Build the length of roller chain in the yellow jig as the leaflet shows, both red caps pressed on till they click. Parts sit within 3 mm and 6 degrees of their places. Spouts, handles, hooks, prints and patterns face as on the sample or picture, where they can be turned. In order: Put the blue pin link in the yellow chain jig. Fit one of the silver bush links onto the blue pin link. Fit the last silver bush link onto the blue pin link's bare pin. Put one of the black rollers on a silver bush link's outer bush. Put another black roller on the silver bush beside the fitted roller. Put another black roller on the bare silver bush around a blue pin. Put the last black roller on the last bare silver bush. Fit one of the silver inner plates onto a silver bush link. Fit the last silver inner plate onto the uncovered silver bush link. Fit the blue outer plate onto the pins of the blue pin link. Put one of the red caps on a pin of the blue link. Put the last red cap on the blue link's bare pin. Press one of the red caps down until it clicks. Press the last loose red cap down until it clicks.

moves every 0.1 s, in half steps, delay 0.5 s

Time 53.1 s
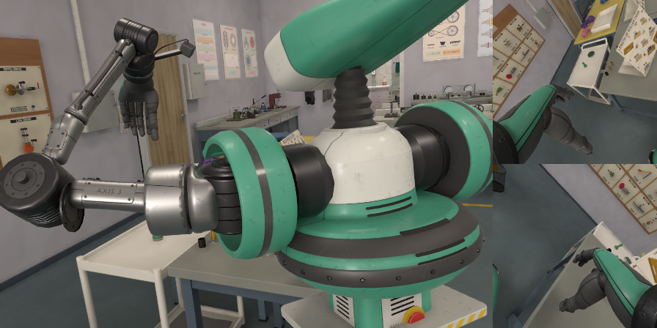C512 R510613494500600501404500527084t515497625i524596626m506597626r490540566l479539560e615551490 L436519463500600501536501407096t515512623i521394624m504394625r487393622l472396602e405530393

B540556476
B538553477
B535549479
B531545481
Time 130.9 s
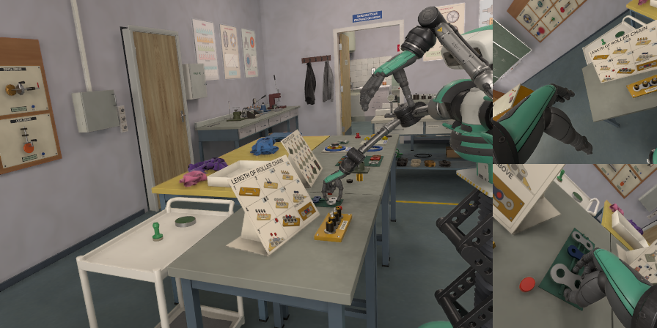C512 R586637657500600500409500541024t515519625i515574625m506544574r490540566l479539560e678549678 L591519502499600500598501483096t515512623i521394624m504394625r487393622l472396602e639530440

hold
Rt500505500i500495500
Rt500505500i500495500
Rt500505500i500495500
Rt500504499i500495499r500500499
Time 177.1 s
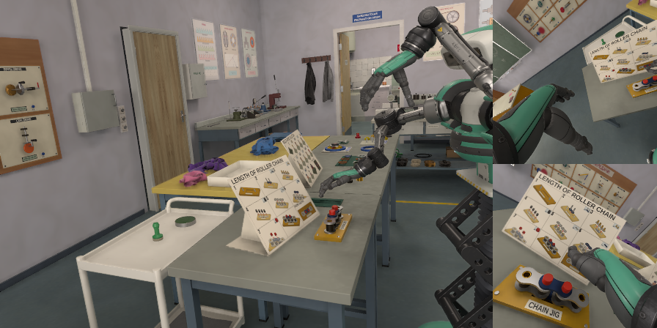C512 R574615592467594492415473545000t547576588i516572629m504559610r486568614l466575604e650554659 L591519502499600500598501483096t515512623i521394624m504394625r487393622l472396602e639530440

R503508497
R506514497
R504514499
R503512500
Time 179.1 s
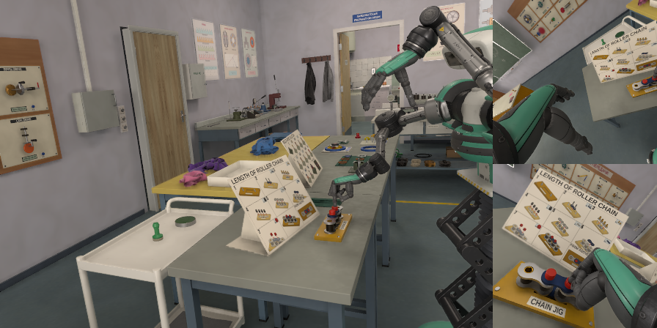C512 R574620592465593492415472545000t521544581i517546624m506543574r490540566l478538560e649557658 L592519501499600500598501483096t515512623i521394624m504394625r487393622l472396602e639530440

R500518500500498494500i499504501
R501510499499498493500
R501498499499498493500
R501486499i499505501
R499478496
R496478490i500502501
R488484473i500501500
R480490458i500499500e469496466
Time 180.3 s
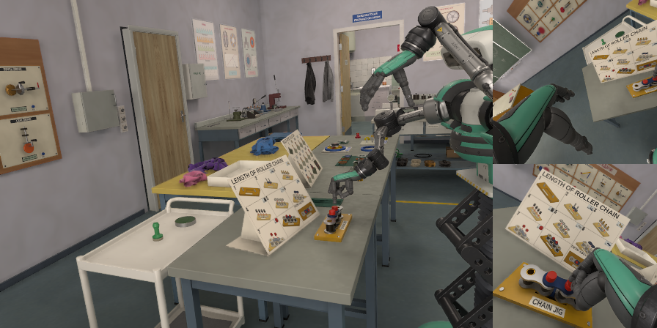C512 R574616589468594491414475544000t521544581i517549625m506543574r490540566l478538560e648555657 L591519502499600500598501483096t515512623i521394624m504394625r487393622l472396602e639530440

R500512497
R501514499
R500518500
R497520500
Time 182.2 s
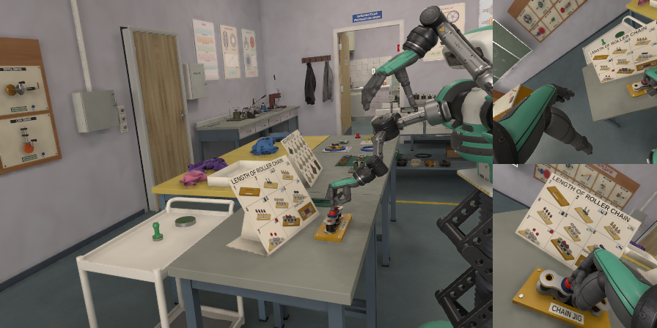C512 R570620581467594492414474544000t521544581i517546624m506543574r490540566l478538560e642559649 L592519502499600500598501483096t515512623i521394624m504394625r487393622l472396602e639530440

R517458506i501497499
R539448513i500497499
R560442523
R577444530e536472551
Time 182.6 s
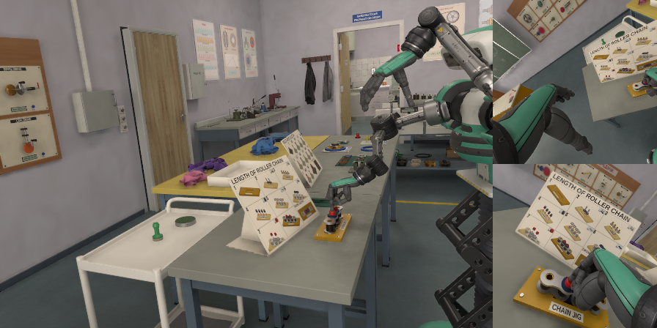C512 R570618580468595493414475545000t521544581i517550625m506543574r490540566l478538560e642557648 L591519501499600500598501483096t515512623i521394624m504394625r487393622l472396602e639530440

R580452530e538472550
R571462524e533478538
R555474518
R536482513
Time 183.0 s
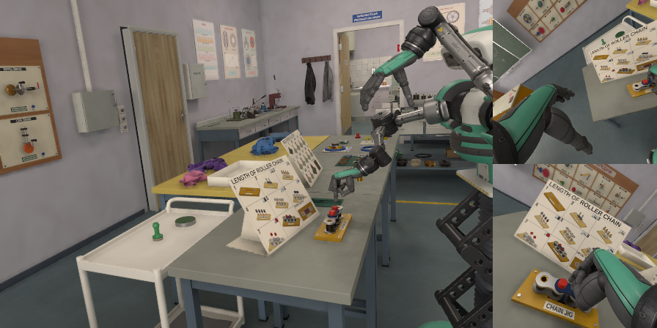C512 R576609583468594492414475545000t521544580i517546624m506543574r490540566l478538560e645554654 L591519501499600500598501483096t515512623i521394624m504394625r487393622l472396602e639530440

R519490509
hold
R501500501
hold
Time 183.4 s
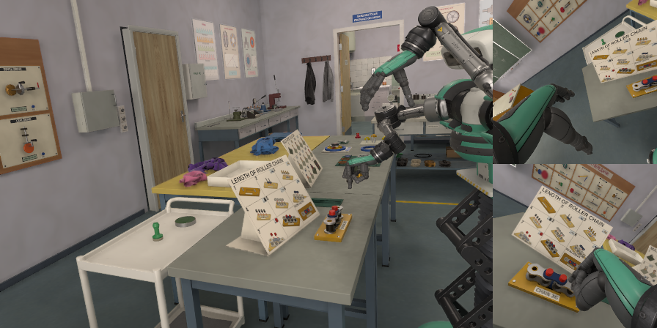C512 R590600588468594492414474545000t521544580i517546624m506543574r490540566l478538560e651549662 L591519502499600500598501483096t515512623i521394624m504394625r487393622l472396602e639530440

hold
hold
Rt500500502i499505502m500500501
Rt499498517i498519505m499501512r500499505l500500501
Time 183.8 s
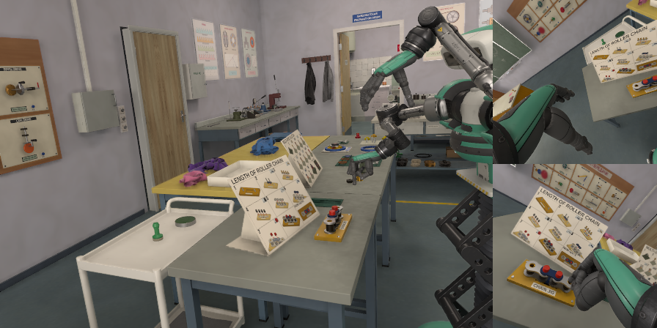C512 R593599589468595493414475545000t521544580i517546624m506543574r490540566l478538560e653549664 L591519502499600500598501483096t515512623i521394624m504394625r487393622l472396602e639530440

Rt497481538i498536504m498511532r500501524l501498514
Rt495453540i503543501m498539546r498527550l499511538
Rt496450524i505540496m498559536r497554549l495544546
Rt498464505i503522497m499550517r497563527l494565526
Rt499484497i503514496m500525502r500541504l496549504
Rt499493498m500509499r501518497l499524493
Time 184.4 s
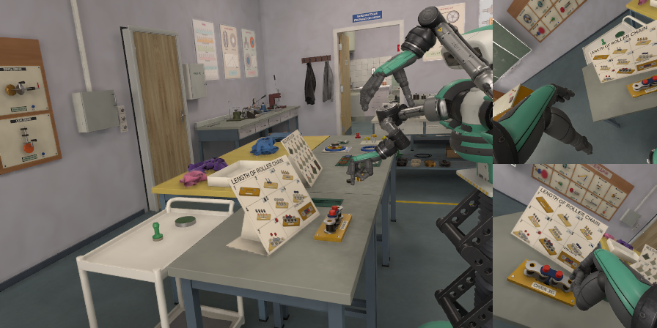C512 R593599589468595493414475545000t520541600i516564628m506544589r490538575l478537564e653549664 L591519502499600500598501483096t515512623i521394624m504394625r487393622l472396602e639530440

Rl500509496
hold
Rr500501500
hold
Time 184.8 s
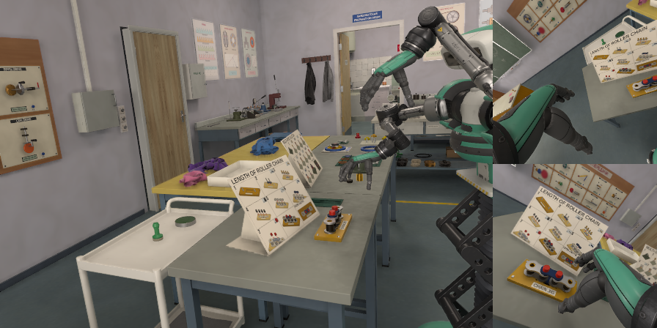C512 R593599589468595493414475545096t515491624i520601626m503603626r487601623l472595607e653549664 L591519502499600500598501483096t515512623i521394624m504394625r487393622l472396602e639530440

hold
hold
hold
hold
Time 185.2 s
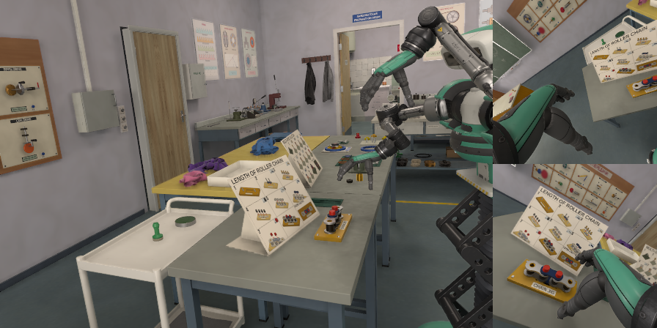C512 R593599589468595493414475545096t515487623i521606624m504606625r488606621l472604602e653549664 L591519502499600500598501483096t515512623i521394624m504394625r487393622l472396602e639530440

hold
hold
hold
hold
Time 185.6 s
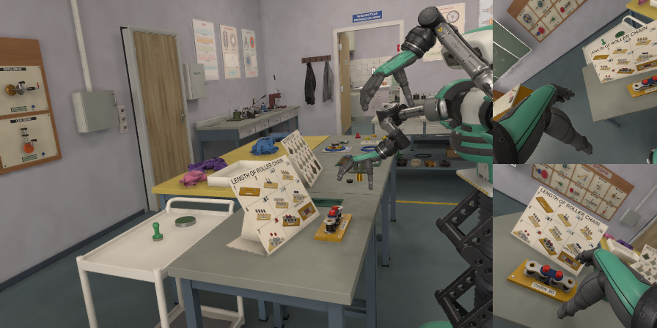C512 R593599589468595493414475545096t515487623i521606624m504606625r488607621l472604602e653549664 L591519502499600500598501483096t515512623i521394624m504394625r487393622l472396602e639530440

hold
hold
hold
hold
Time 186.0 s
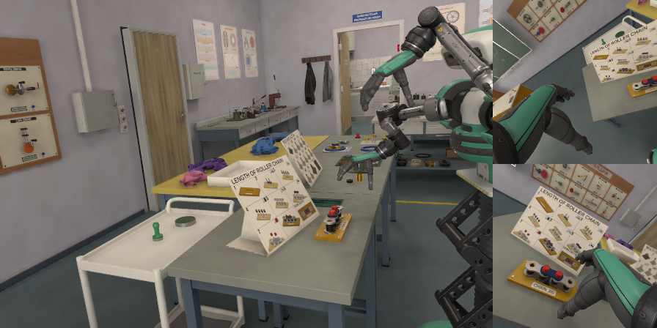C512 R593599589468595493414475545096t515487623i521606624m504606625r488607621l472604602e653549664 L591519502499600500598501483096t515512623i521394624m504394625r487393622l472396602e639530440

done
